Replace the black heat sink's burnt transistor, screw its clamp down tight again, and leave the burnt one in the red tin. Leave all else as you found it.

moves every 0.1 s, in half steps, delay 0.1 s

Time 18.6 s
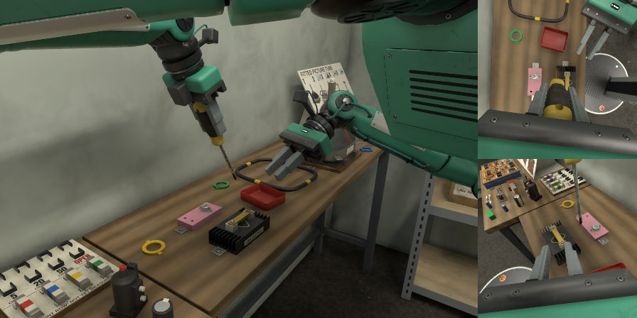C520 R518575421430557457447498585024e641577424 L491547415530592526571496430031e426494319

R530524493505502486500 L547492503474498529500
R518512497 L546494501476498528500
R508504497 L544494503477500526500
L536506498481502521500e523482592
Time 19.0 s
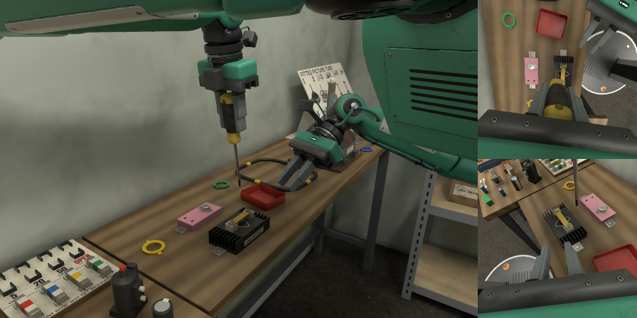C520 R524580420434564460448500585024e646576424 L500546416509599509573499431031e428491344

Re497502502 L525528497488500514500e519500560
L512538499493500508500
L504534499
R502500499 L500522497
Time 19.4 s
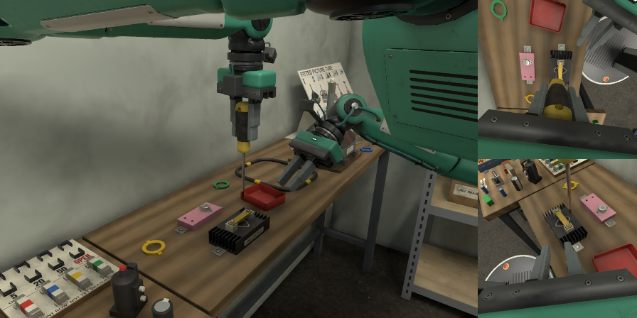C520 R524580420434564460448500585024e646576424 L504552416500600500572500431031e432491358

hold
L503500498
hold
L502498499
